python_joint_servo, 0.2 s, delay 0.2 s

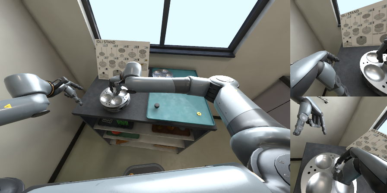R joints 69 36 -72 105 54 -49 53, 545 139 108, -9 23 -97, 75 65 8, 7, tips 17 30 123, 25 63 124, 6 44 67, -13 41 60. L joints 47 116 -64 141 55 -39 95, 496 314 148, 8 -29 -95, -92 -39 4, 70, tips 17 13 122, 29 -104 124, 6 -43 75, -13 -40 67. Torso joints 655. Base. Head -5 50. Camera 127 -7 545, 64 -6 -77, -9 -100 0
right.servo_j([1.203, 0.629, -1.262, 1.828, 0.934, -0.850, 0.925])
right.gripper.move(0.007)
right.move_thumb(0.017, 0.030, 0.123)
right.move_index(0.025, 0.063, 0.124)
right.move_middle(0.006, 0.044, 0.067)
right.move_ring(-0.013, 0.041, 0.060)
left.servo_j([0.823, 2.025, -1.124, 2.461, 0.953, -0.682, 1.654])
left.gripper.move(0.070)
left.move_thumb(0.017, 0.013, 0.122)
left.move_index(0.029, -0.104, 0.124)
left.move_middle(0.006, -0.043, 0.075)
left.move_ring(-0.013, -0.040, 0.067)
torso.move(0.655)
base.move(0.000, 0.000, 0.000)
head.move(-0.091, 0.872)

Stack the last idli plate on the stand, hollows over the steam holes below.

right.gripper.move(0.012)
right.move_thumb(0.017, 0.027, 0.123)
right.move_index(0.025, 0.066, 0.124)
right.move_middle(0.006, 0.044, 0.074)
right.move_ring(-0.013, 0.040, 0.065)
left.move_index(0.029, -0.106, 0.124)
left.move_middle(0.006, -0.043, 0.074)
left.move_ring(-0.013, -0.040, 0.066)
